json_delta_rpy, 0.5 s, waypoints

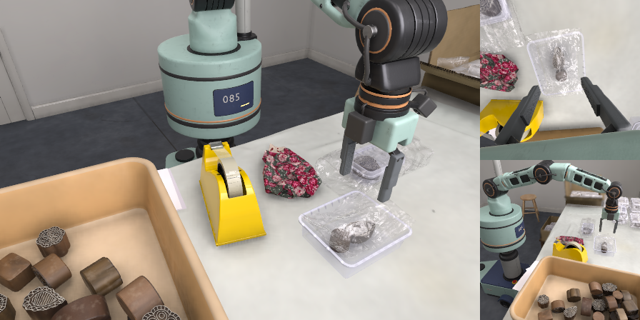R 780 -121 134, 0 0 -100, 100 1 0, 68. Camera 1056 -502 473, -71 41 -57, 51 86 -1

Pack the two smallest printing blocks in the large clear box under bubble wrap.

{"arm": {"position": {"x": -0.6, "y": 1.4, "z": 29.2}, "rotation": {"roll": 0.0, "pitch": 0.2, "yaw": 0.1}}}
